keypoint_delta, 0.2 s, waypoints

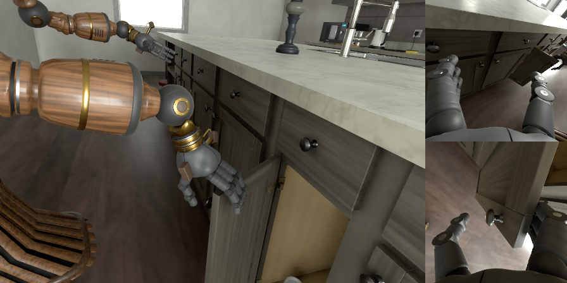R 32 350 460, 41 91 3, 85 -37 -38, 100, tips 0 -60 145, 23 58 147, 0 58 147, -23 58 147. L -212 126 1212, 87 36 -33, -26 -24 -94, 126, tips 0 76 145, 23 -74 147, 0 -74 147, -23 -74 147. Camera 999, 3 41 91, 100 -8 0

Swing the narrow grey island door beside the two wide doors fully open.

R467500533505497521499500487t500500500i500500501m500500500r500500500 L500500500
